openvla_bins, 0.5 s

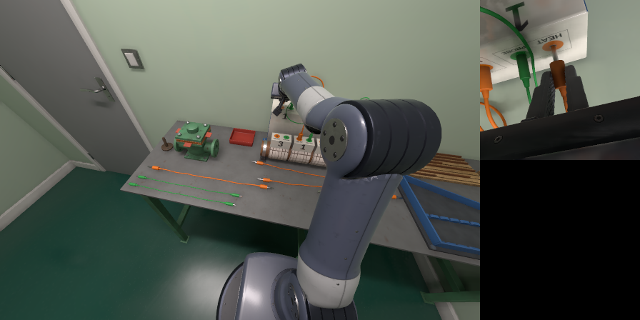R 189 -265 692, 15 -12 98, -98 -16 13, 15. Base. Head 12 48. Camera 1453, 0 -67 -74

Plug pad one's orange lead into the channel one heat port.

129 142 143 128 128 128 1 128 128 128 128 128
